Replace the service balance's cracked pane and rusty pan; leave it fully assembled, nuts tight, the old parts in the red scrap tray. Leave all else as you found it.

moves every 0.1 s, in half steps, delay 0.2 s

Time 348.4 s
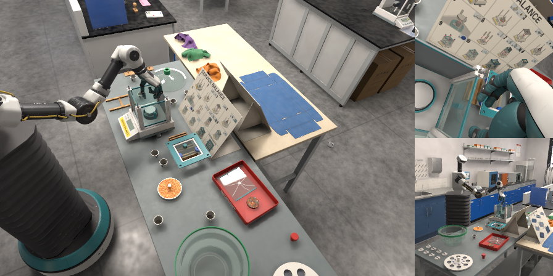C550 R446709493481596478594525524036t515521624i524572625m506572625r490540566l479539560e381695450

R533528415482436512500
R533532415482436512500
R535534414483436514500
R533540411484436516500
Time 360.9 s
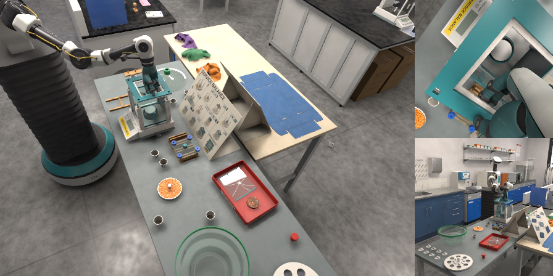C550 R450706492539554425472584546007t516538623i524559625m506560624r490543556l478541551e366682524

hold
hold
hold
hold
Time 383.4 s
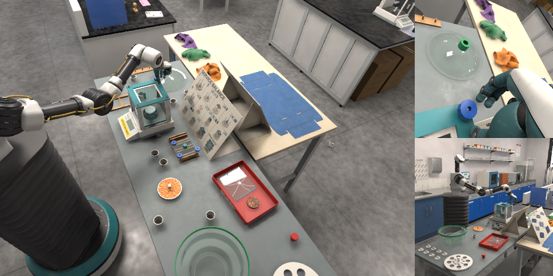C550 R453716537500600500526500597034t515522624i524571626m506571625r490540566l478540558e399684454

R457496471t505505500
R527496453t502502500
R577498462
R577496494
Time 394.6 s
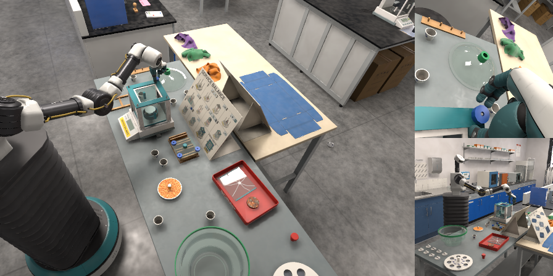C550 R447716537500600500496500600034t515522624i524571625m506571625r490540566l479539560e400683453

Rt500505500i500495500m500495500
hold
Ri500495500m500495500
Rt500504500i500495500m500494500
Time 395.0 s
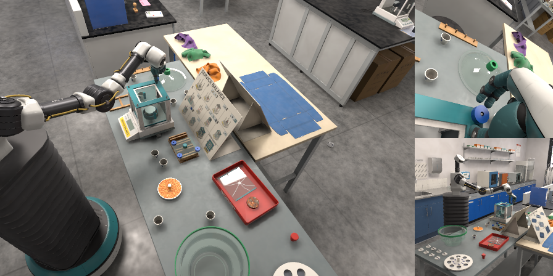C550 R447716537501600500485500599032t515523624i524570625m506570626r490540566l479539560e401680454

Rt500504500i500495500m500495500
Rt500504500i500495500m500499500
Rt500502500i499499500m500497499
Rt501512497i499495498m500493497r500500498l500500499
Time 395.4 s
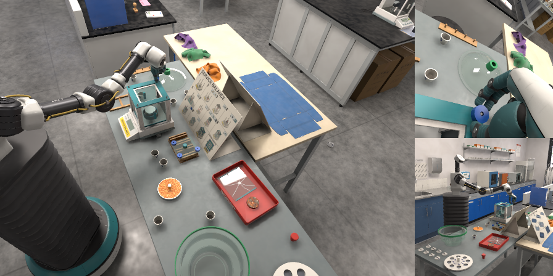C550 R447716537500600501485500599021t515528625i524564626m506565626r490540566l479539560e401680454

Rt501519494i498492497m500489496r500500497l501500497
Rt501518494
R496496497500512500500t501518494i499491497m499489496r500500497l501501497
R496496497500546500500r500500497l501501497
R496496497500580500500
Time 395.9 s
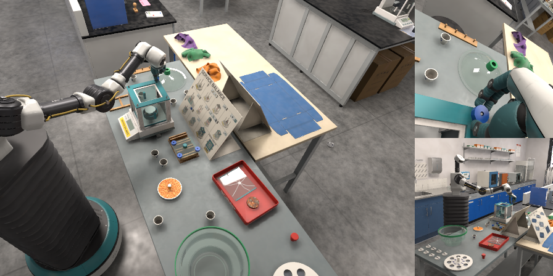C550 R447716537500600500486500599018t515530624i524562625m507564626r490540563l479539557e401680453

R496496497500598500500t502518494m500488495r500500497l500500498
R497496499500604500500t504520493i497490497m500487495l500500498
R497496499500604500500t505522492i497489496m500486494r500501497l500500498
R497496499500604500500t506525491i497488496m499485494l500501498
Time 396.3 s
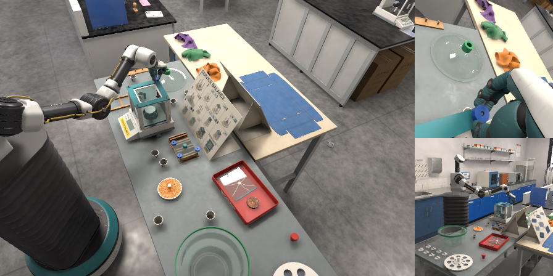C550 R447716537500600500536500593017t513531624i525562625m506564626r491540560l479540554e396690452

R496496497500602500500
R498496496499600498500r499501499
R498496496499588498500r499501499l500501499
R498496496499576498500
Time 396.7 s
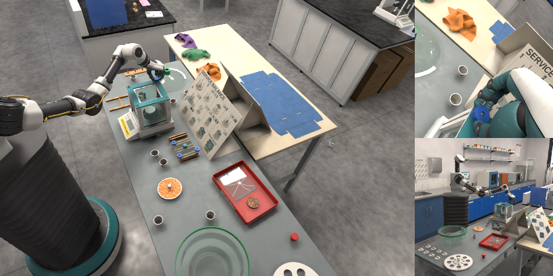C550 R447716537499600501587500549017t512531624i525561625m506564626r491541557l479541552e386690457

R497496495500564500500t510525491m499485493r500501499
R497496495500540500500
hold
hold
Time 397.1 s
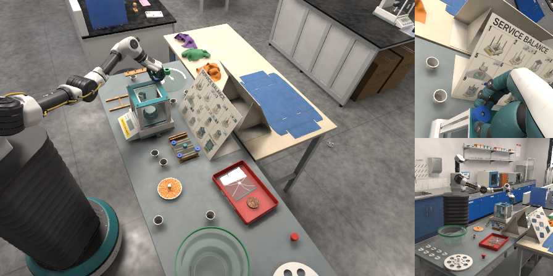C550 R447716537500600501600500502016t511531624i525561625m506564626r490542556l478542551e382679465

Rt511524491m500486494
Rt506512497i498495499m500493498
Rt500499500i500501500m499500500
Rt500498500i500502500m500502500
Rt500496500i500504500m500504500
Rt502492500i500508500m500508499r500499502l500499502
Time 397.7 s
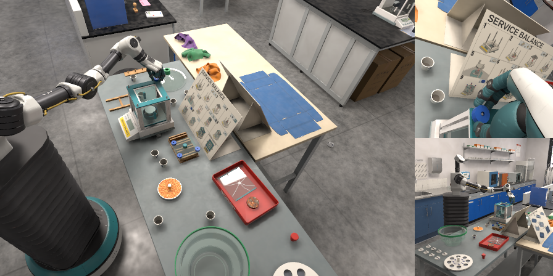C550 R447716537501600501600499499019t511529624i525562625m505565626r490543556l478542551e382676466

Rt503493500i499509499m500506499r500499504l500499503
Rt503496501i499505500r500497505l501498506
Rt502500500m501500500r500499506l500499504
hold
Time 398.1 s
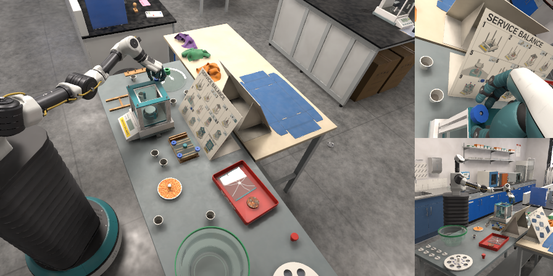C550 R447716536500600500600500499034t513522624i525571625m506571625r490541559l478540553e382676466

Rt501501500r500501503l500500502
Rt501500500r500500502
Rr500500502
Rl500500502
R496492497t500498500i500502500m500502500
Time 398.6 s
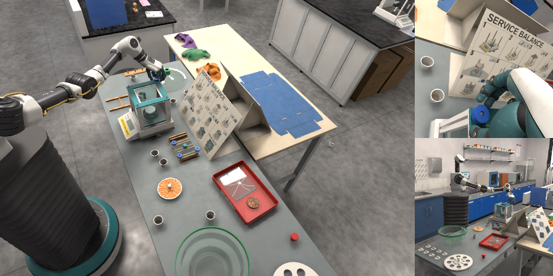C550 R447716537500600500600500499034t515522624i524571625m506571625r490540565l478539558e382676466

R496474497l501500501
R504456495501500502500
R532444484503498505500
R564448471505496509500
R589466458502490504500
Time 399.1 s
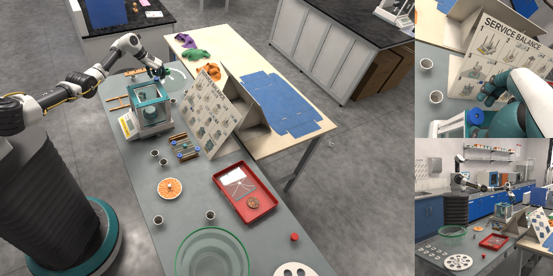C550 R448711537499600501600501499037t515521624i524573625m506573625r490540566l479539559e382675466

R595484449499486498500
R593508442497484495500
R587524438499484494500
R577540432497486495500
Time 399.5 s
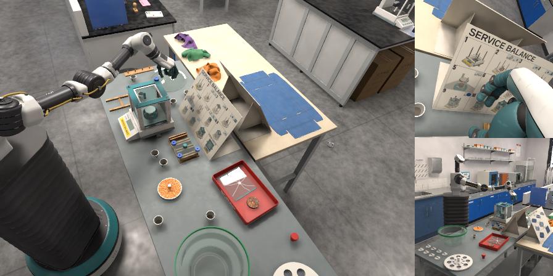C550 R465706529497600501600503506038t515521624i524573625m506573625r490540566l479539559e392671463

R569548427498488496500
R560554423499488498500
R553560423502488499500
R547562419502488499500
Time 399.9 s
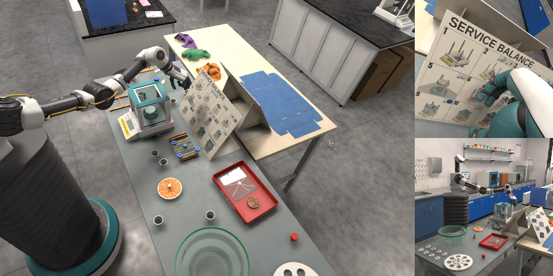C550 R481715516500600500599500516038t515521624i524573625m506573625r490540566l479539559e401678455

R540562416502488499500
R536560412501488497500
R533560411501488497500
R529558408500486496500
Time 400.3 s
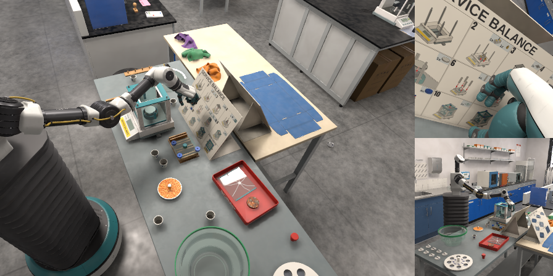C550 R491728501500600500597500524038t515521624i524573625m506573625r490540566l479539559e408690441

R526558406499484494500
R523556405497484495500
R522554403498484496500
R523552405498484501500
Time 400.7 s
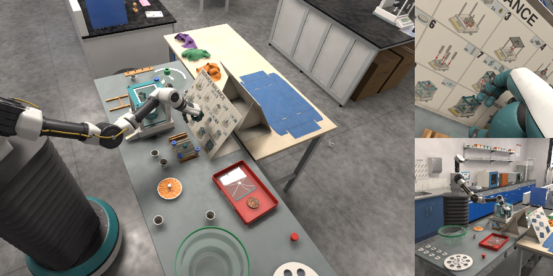C550 R497740483504600500594497534038t515521624i524573625m506573625r490540566l479539559e413700422

R523550405499486503500
R520542420501490506500
R514530439502494508500
R507514467
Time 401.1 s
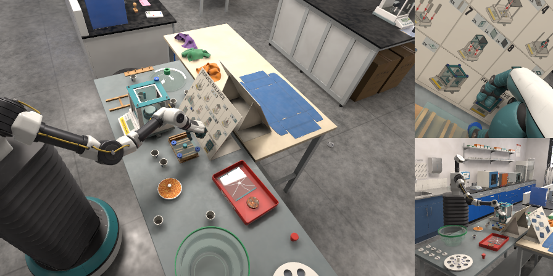C550 R503751464503600499590498543038t515521624i524573625m506573625r490540566l479539559e417702403

hold
hold
hold
hold
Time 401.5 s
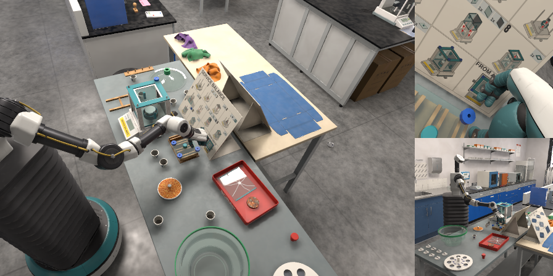C550 R504754459500600500589500545038t515521624i524573625m506573625r490540566l479539559e419700397

R499526503
R503550505500498500500
R501556506
R499538503
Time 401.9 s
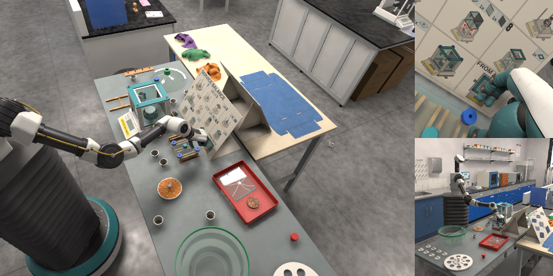C550 R505758459500600500590500545038t515521624i524573625m506573625r490540566l479539559e419701398

R496518500
R496504497
hold
Rt500505500i500495500m500495500
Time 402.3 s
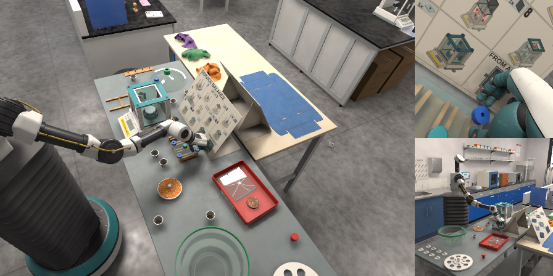C550 R505765460500600500589501545038t515520624i524573625m506573625r490540566l479539559e417702404

hold
Rt500505500i500495500m500495500
Rt500505500i500495500m500495500
Ri500495500m500495500
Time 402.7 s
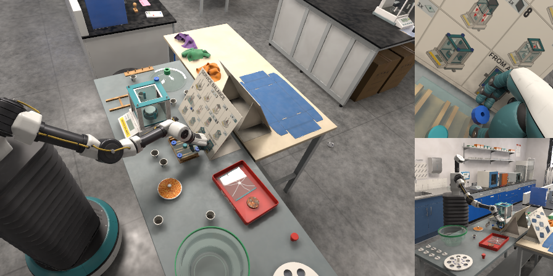C550 R505765460500600500589501545030t515523624i524569625m506569625r490540566l479539559e417702405

Rt500505500i500495500m500495500
Rt500505500i500495500m500495500
Rt500501500i500495500m500499500
Rt500503499i499499499m500499499
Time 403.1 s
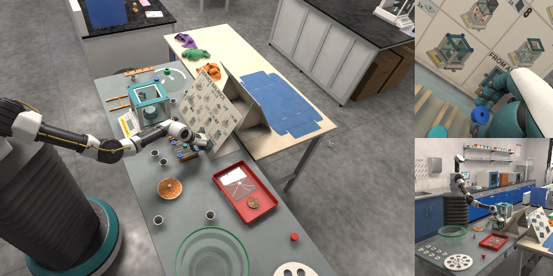C550 R505765460500600500589501545022t515526625i524563626m506564626r490540566l479539559e417702405

Rt501510497i499497498m500496498r500500499l500500499
Rt501516496i499494498m499493497r500500497l500500497
Rt502519495i499492498m499492497
Rr500500497l501500497
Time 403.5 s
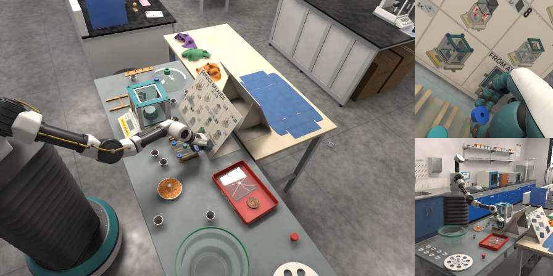C550 R505765460500600500589501545020t515527624i524562625m507563625r490540565l479539559e417702405

Rt501517495i498491497m500492497r500500497
Rl501501498
Rr500500497l500500498
hold
Rr500501497l500500498
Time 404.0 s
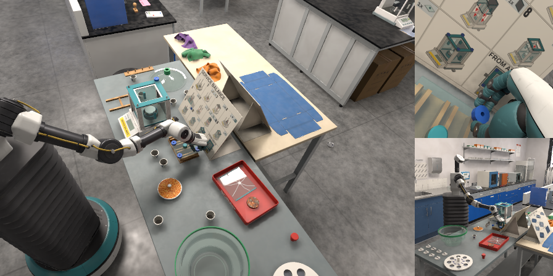C550 R505765460500600500589501545018t515529624i524562625m506562625r490540561l479540555e417702405

R497486499
R497468499
R493444508498498496500r499501498l500501499
R483428523493496495500
R469424547488492491500
